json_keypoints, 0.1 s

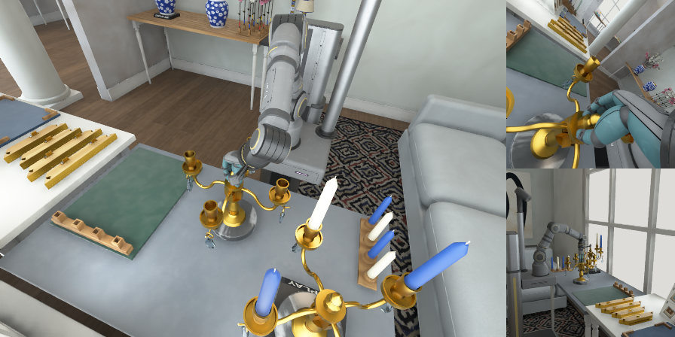R 415 -53 190, 0 0 -100, -56 -83 0, 21, tips 13 22 104, 20 55 105, 5 57 105. Base. Camera 812 114 656, -69 -20 -70, -34 94 7
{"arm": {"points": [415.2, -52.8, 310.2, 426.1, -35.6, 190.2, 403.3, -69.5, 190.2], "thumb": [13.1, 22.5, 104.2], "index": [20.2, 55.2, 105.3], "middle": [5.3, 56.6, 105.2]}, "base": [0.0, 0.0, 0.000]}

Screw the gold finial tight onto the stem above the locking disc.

{"arm": {"points": [414.0, -51.9, 310.4, 422.5, -32.9, 190.4, 404.3, -70.6, 190.5], "thumb": [13.1, 21.5, 104.2], "index": [20.2, 56.2, 105.3], "middle": [5.3, 57.6, 105.2]}}
